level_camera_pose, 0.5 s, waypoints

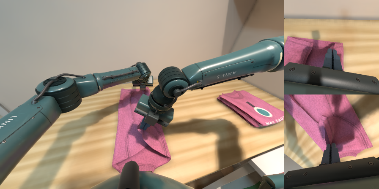R 7 331 225, -32 95 5, 90 32 -30, 3. L 6 373 542, 2 81 59, 100 -1 -1, 3. Base. Camera 1204, 0 63 78, 100 0 0
R502583306468595505590532470003 L501593385502581559600499499003 B500500500

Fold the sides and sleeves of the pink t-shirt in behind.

R491590306475597506591526468005 L497594386502581559600499499006
